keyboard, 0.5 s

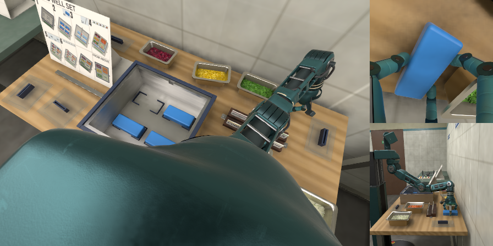R 435 619 369, -18 98 10, -84 -21 50, 69, tips 0 -48 152, 35 20 152, -35 20 152. Base. Camera 645, 0 91 41, 100 0 0

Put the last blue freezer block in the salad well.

> r12 x19 thumb 0 5 -1 index -4 -2 -1 middle 4 -2 -1
